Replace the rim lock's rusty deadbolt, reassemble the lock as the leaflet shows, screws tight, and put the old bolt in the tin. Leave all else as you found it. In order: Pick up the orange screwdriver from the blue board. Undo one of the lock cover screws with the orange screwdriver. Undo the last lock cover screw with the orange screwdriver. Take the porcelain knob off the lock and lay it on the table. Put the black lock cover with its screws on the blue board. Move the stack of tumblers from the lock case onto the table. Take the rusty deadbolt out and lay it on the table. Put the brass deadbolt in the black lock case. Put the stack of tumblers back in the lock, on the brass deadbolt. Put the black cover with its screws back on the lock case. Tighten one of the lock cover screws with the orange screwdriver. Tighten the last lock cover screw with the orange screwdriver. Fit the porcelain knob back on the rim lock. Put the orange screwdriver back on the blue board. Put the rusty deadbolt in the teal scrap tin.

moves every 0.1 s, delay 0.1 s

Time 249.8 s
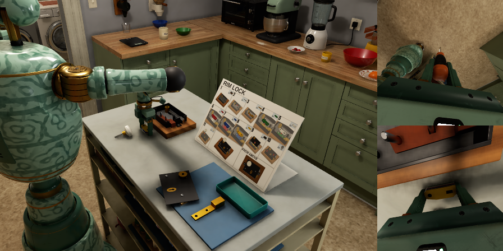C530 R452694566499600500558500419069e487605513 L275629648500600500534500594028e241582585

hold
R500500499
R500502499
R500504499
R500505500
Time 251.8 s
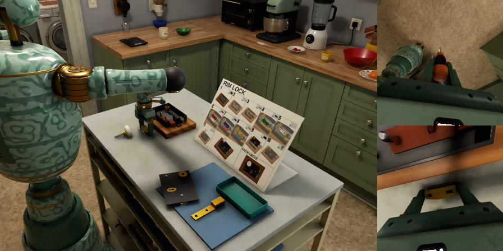C530 R452693566499600500558500418077e487604512 L275629648500600500534500594028e241582585

R500482500
R504481500500506500500
R509480500500514500460
R517479502500526500460
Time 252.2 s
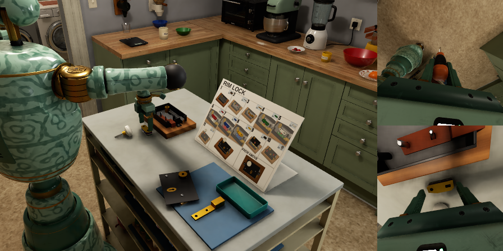C530 R453686566499600500552500415072e488601509 L275629648500600500534500594028e241582585

R524480503499537500472
R529483504499542500500
R532486504500544500500
R533489504500545499500
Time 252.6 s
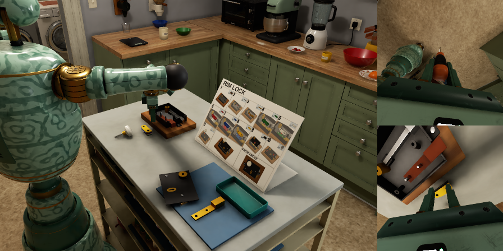C530 R464678568499600500498500400028e490600504 L275629648500600500534500594028e241582585

R533493504499545499500
R529500504500543500500
R524506503500540500500
R515508502500530500500
